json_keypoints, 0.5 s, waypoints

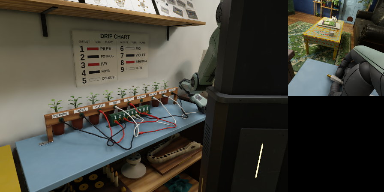R 645 -96 778, 24 -33 -91, -82 -57 -1, 7, tips 22 37 128, 24 74 130, 8 53 89, -13 48 79. Base. Camera -625 328 1263, 96 2 -28, 3 -100 1
{"arm": {"points": [616.2, -56.7, 887.0, 656.3, -88.7, 777.6, 634.0, -104.3, 777.4], "thumb": [22.5, 37.2, 128.2], "index": [23.7, 74.2, 130.3], "middle": [8.4, 52.8, 89.0], "ring": [-13.3, 48.1, 79.4]}, "base": [0.0, 0.0, 0.000]}

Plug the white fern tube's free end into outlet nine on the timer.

{"arm": {"points": [615.7, -57.0, 885.4, 653.5, -90.3, 775.9, 635.2, -103.2, 775.8], "thumb": [22.6, 38.0, 128.1], "index": [24.5, 69.3, 130.4], "middle": [8.3, 53.2, 88.3], "ring": [-13.3, 48.1, 78.9]}, "base": [-0.2, 0.0, 0.000]}
